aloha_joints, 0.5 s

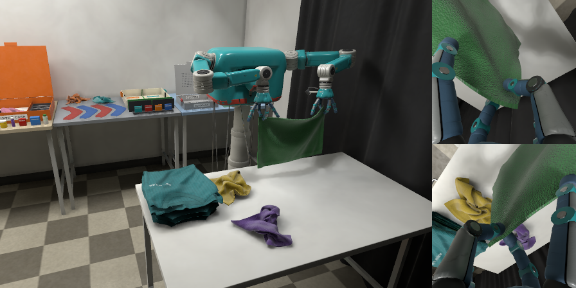R joints 76 36 -65 115 75 -96 90, 393 -78 1138, 17 1 -99, 99 1 17, 0, tips 0 -7 120, 85 0 118, 0 6 119, -77 0 121. L joints 72 78 -71 128 82 -78 68, 391 289 1137, 17 0 -99, -99 0 -17, 0, tips 0 8 120, 75 0 122, 0 -4 119, -75 0 122. Torso joints 626. Base. Camera 1690 -830 1615, -86 34 -39, 35 93 3
[1.249, 1.353, -1.241, 2.242, 1.435, -1.364, 1.186, 0.00, 0.000, 0.008, 0.120, 0.075, 0.000, 0.122, 0.000, -0.004, 0.119, -0.075, 0.000, 0.122, 1.322, 0.622, -1.142, 2.000, 1.307, -1.680, 1.576, 0.00, 0.000, -0.007, 0.120, 0.085, 0.000, 0.118, 0.000, 0.006, 0.119, -0.077, 0.000, 0.121, 0.626, 0.000, 0.000, 0.000]

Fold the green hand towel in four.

[1.236, 1.351, -1.247, 2.245, 1.417, -1.354, 1.190, 0.00, 0.000, -0.009, 0.108, 0.076, 0.000, 0.122, 0.000, 0.020, 0.100, -0.075, 0.000, 0.122, 1.310, 0.621, -1.151, 2.007, 1.292, -1.673, 1.580, 0.00, 0.000, 0.009, 0.108, 0.085, 0.000, 0.118, 0.000, -0.018, 0.100, -0.077, 0.000, 0.122, 0.626, 0.000, 0.000, 0.000]
